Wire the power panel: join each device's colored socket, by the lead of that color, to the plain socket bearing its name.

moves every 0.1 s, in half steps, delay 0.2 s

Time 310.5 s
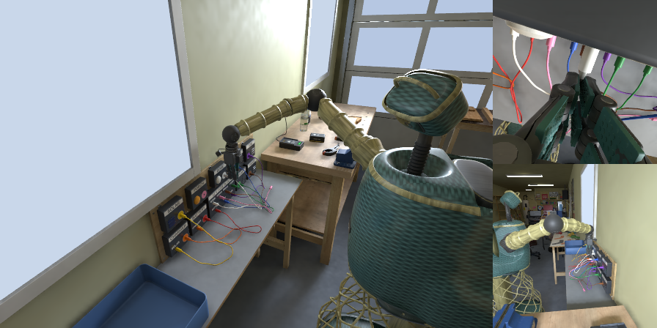C528 R479677553499600501548500588004e587594598

hold
hold
R493498502500500500500
R501498498499500498500
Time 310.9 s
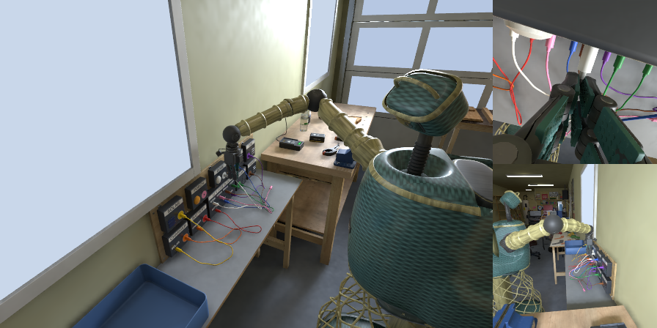C528 R479677553498600501548500588004e588595599

R501500496
R501500496500500500510
hold
R499500498
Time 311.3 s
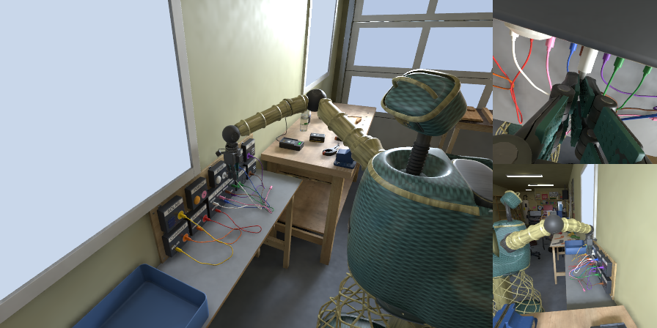C528 R479677553499600501548500587004e588594599

R498500499
hold
hold
hold
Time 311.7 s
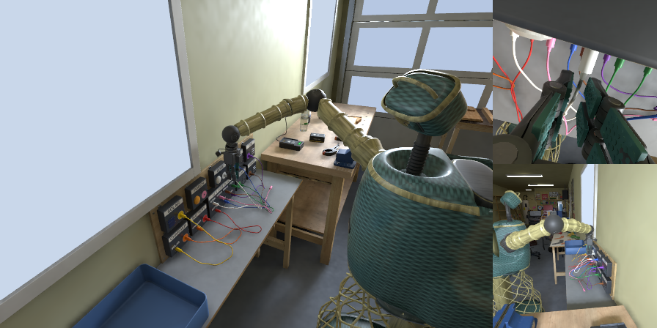C528 R479677553499600501548500588016e588595598

R509490496
R522482496
R547482503500510500500e545498519
R569492515500522500508e565506528
R582512527500534500500e578514534
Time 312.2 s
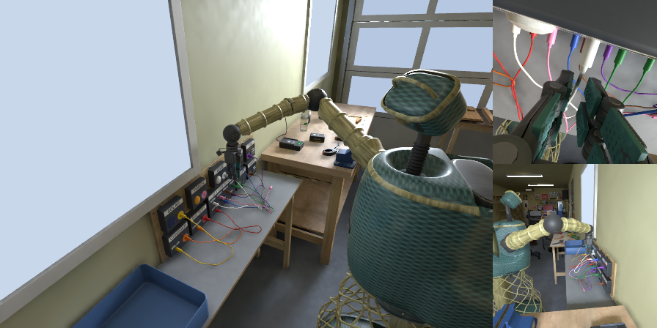C528 R481676552499600501548500588016e590594599

R586530536502544501500e582520535
R580540541502552501500e580526532
R575540545502556501500e577530530
R569542550502558501500e574534527
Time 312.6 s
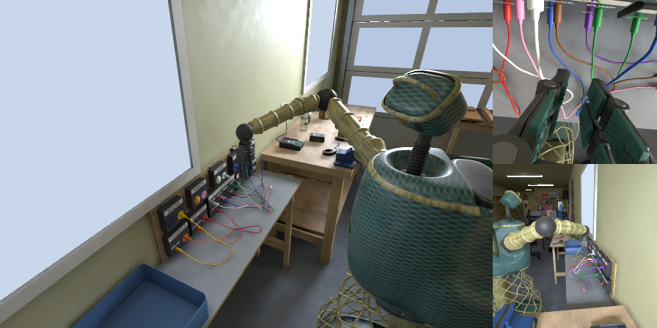C528 R497678558499600501567500574024e605596606

R564540553502560499500e570534524
R563542559501562498500
R562542563502562499500
R561542565502560499500
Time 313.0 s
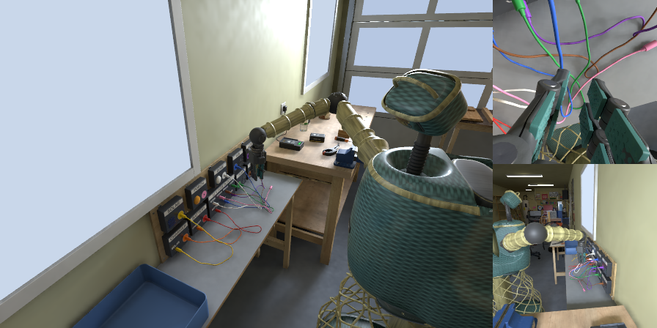C528 R512687568498600503592500539024e622604612

R563542565502558499500
R564540568502552501500e582562512
R564542568502548499500e582566510
R551548562502538499500e557558505
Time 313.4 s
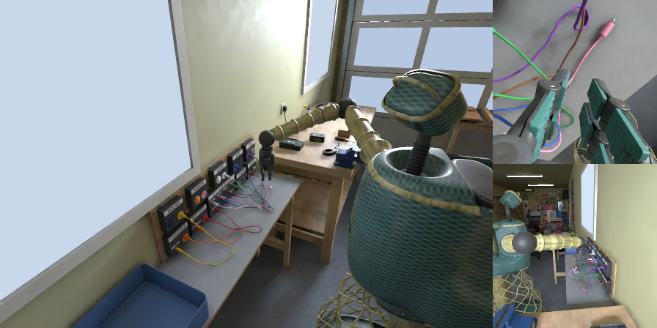C528 R526696582500600504600500495024e638613615

R525548551502526499500
R502538532502514499500
R488522513
R487508501
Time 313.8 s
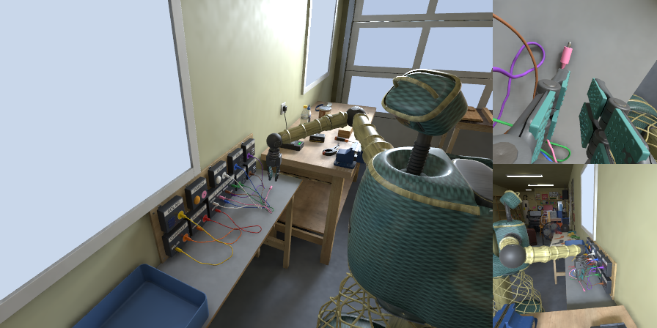C528 R536706596501600504594500467024e651625617

hold
hold
hold
hold
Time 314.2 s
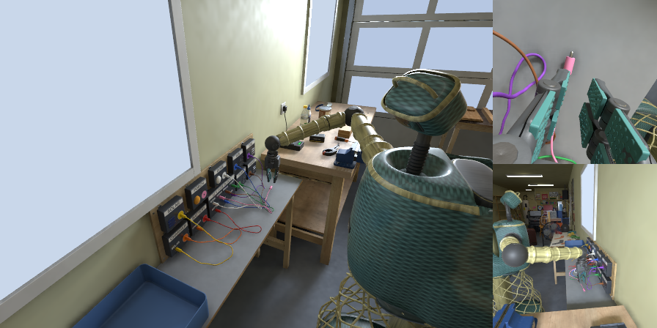C528 R535710598502600505594500465024e648624617

hold
R494502492500500500494
R489508487
R487516486
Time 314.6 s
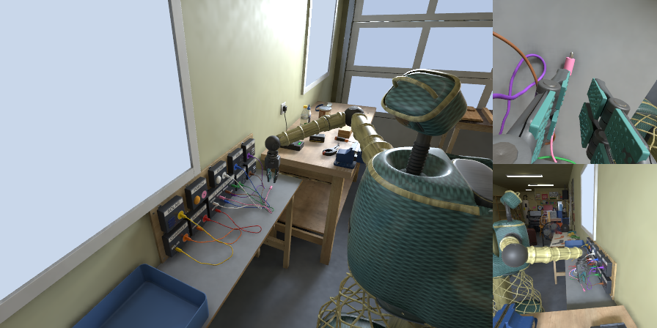C528 R535710598502600505594500465024e649624617

R487520488500498500500
R489526489
R489534487
R489544487
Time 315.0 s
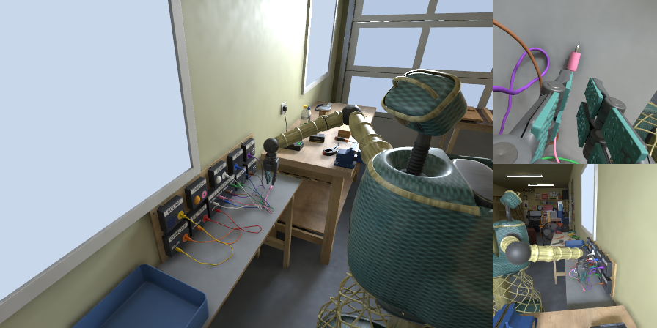C528 R532713596502600505594500465018e644622617

R489548489499498502500
R493542494
R499532498
R501520498
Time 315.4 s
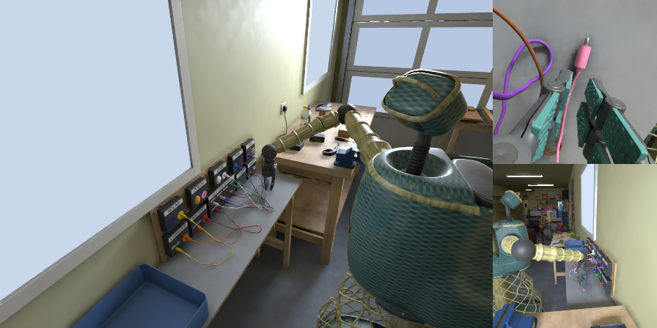C528 R530722593502600505594500466018e638620617

R501512498
R500504500
hold
R500498500500500500482
